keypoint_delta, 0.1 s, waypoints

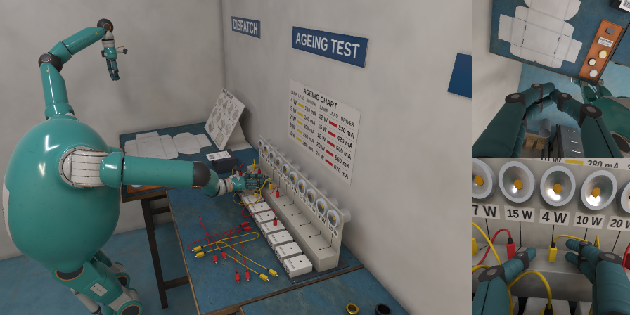R 91 742 1256, 94 1 33, 33 -14 -93, 45, tips 0 -32 145, 12 30 146, -12 30 147. L -617 357 1641, 0 100 0, 54 0 -84, 0, tips 0 6 145, 12 -3 146, -12 -3 146. Base. Camera 824, -2 45 89, 100 3 0

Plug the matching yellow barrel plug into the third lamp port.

R496497498498500504501499495t500499500i500504500m500501500 L500500500502500495497500503t500499499i500502499m500502499 B500500500
